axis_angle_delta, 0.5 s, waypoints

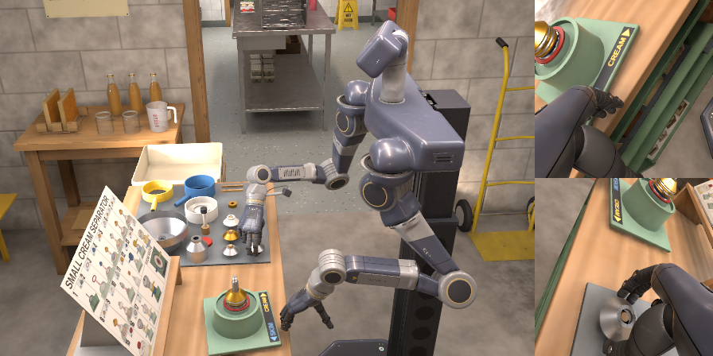R 407 -102 35, 0 2 -100, 26 96 2, 54, tips 15 12 125, 24 81 126, 6 81 126, -10 40 64, -21 39 58. L 264 256 38, -23 7 -97, -89 39 23, 96, tips 15 12 123, 21 -106 124, 4 -106 125, -13 -107 122, -28 -104 102. Base. Camera 380 1322 1093, -1 -87 -49, -100 2 -2

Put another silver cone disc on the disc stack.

right position: 1.2 6.7 8.6; rotation: -0.08 0.44 0.89 0.1; gripper: 5.1; thumb: 0.0 0.3 0.0; index: 0.0 0.0 0.1; middle: 0.0 -0.2 0.0; ring: 0.0 0.0 0.0; little: 0.0 0.0 0.0
left position: 0.0 0.0 0.0
base: 0.0 0.0 0.0
